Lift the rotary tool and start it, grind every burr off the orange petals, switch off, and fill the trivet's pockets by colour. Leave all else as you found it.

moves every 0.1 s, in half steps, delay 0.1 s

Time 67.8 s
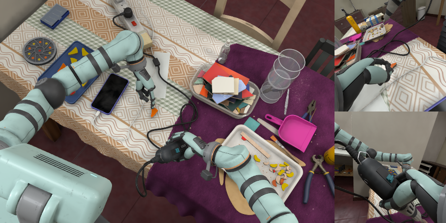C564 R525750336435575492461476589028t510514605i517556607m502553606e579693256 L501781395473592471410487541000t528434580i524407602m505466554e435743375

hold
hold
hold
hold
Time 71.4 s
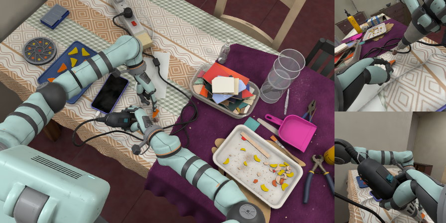C564 R490765367430568523499467594028t510515605i517556607m502553606e566721282 L502786394477592469409490540000t528434580i524406601m505466554e436745374

Li491521504
hold
Li492521504
hold
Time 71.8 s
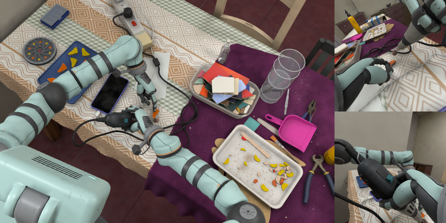C564 R490765367430568523499467594028t510515605i517556607m502553606e566721282 L503786394477592469409491540000t528434580i523407602m505466554e436745373

Li492521504
hold
hold
hold
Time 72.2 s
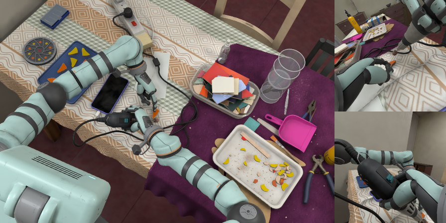C564 R490765367430568523499467594028t510515605i517556607m502553606e566721282 L503786394477592469409491540000t528434580i523407602m505466554e436745373

hold
hold
hold
Li493522504
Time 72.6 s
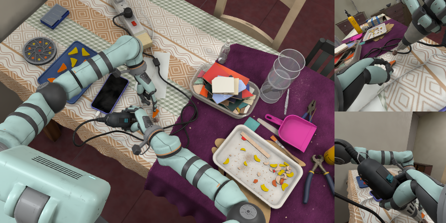C564 R490765367430568523499467594028t510515605i517556607m502553606e566721282 L503786394477592469409491540000t528434580i523407602m505466554e436745374

hold
hold
hold
hold
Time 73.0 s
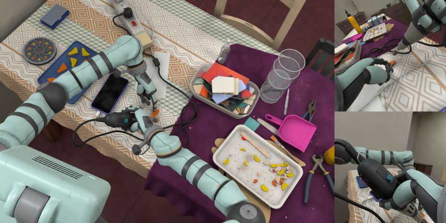C564 R490765367430568523499467594028t510515605i517556607m502553606e566721282 L503786394477592469409490540000t528434580i524407602m505466554e436745374

hold
hold
hold
hold
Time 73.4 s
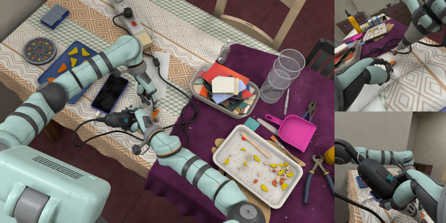C564 R490765367430568523499467594028t510515605i517556607m502553606e566721282 L503786394477592469409490540000t528434580i524408602m505466554e436745374

hold
hold
Li493522504
R500498500500500500500
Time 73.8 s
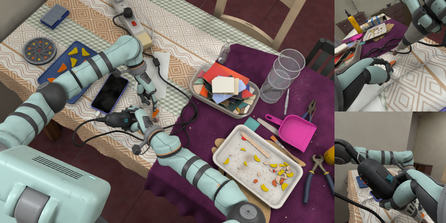C564 R490764367430568523499467594028t510515605i517556607m502553606e566721282 L503786394477592469409490540000t528434580i524408602m505466554e436745374

R500504503500496500500
R500510506500492500500
R499512508500492500500 Li494522504
R494508508
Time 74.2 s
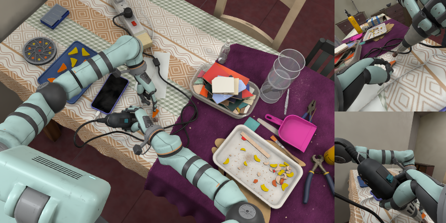C564 R490766367429567521496467594028t510515605i517556607m502553606e565722282 L503786394477592469409490540000t528434580i524408602m505466554e436745374

R492504506500498500500
R495502504
R496498501
hold
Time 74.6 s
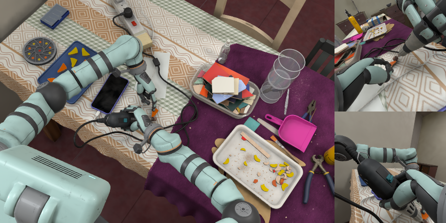C564 R489768368428567519494466594028t510515605i517556607m502553606e564724284 L503786394477592469409490540000t528434580i524410603m505466554e436745374

R500496500 Li493518503
L492520499
hold
Li493515503
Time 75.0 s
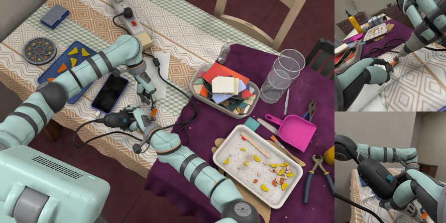C564 R488768368429567519494466594028t510515605i517556607m502553606e564724284 L503786394477592469409491540000t528434580i524413603m505466554e436745374

Li493514503
Li493513503
R498498501
R497498503 Li493512503
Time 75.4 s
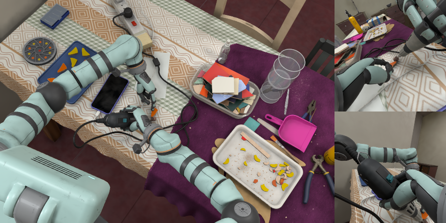C564 R488768368429567519494466594028t510515605i517556607m502553606e564724284 L502786394477592469409491540000t528434580i524413604m505466554e436745374

hold
R500496503 Li493511502
R498496501500498500500 Li493510502
R497496503
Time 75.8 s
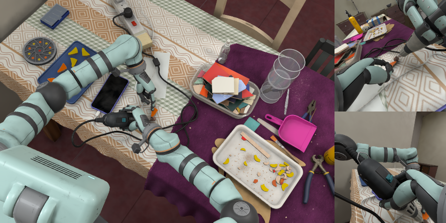C564 R488768369429567519494466594028t510514605i517556607m502553606e563724284 L502786394477592469409491540000t528434580i524413604m505466554e436745374

Li493509502
R498496501t503514498
R499498498 Li492508501
Li492507501
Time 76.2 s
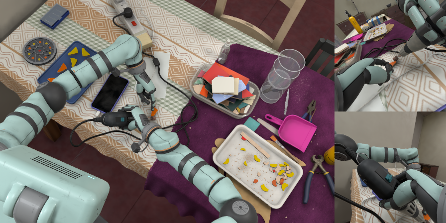C564 R487768369428567519493466594027t511515605i517556607m502552606e563724285 L502786394477592469409491540000t528434580i524412604m505466554e436745374

R499498498
Li492506501
Li492505501
R500496497 Li492504500
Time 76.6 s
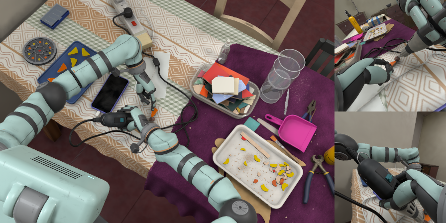C564 R486769369428567519493466594027t511515605i517556607m502552606e562725285 L502786394477592469409491540000t528434580i524411603m505466554e436745374

Li492504501
R500496500 Li492503501
R500496500
Li492503501
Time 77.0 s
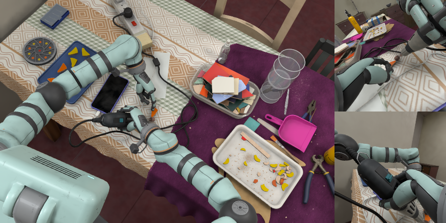C564 R486769369428567519493466594027t511515605i517556607m502552606e562725285 L502786395477592469409491540000t528434580i524410602m505466554e436745374

hold
hold
hold
Li492507502
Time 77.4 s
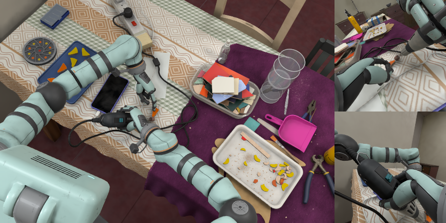C564 R486769369428567519493466594027t511515605i517556607m502552606e562725285 L502786395477592469409490540000t528434580i524406601m505466554e436745374

Li492507503
hold
Rt504514499 Li492508503
Li493510504
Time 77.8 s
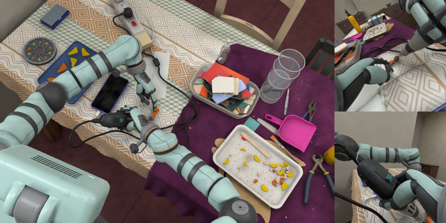C564 R486769369428567519493466594027t511515605i517556607m502552606e562725285 L502787395477592470409490540000t528434580i524404600m505466554e436745374

Li493511504
Li493512504
Li493513504
Li493513504
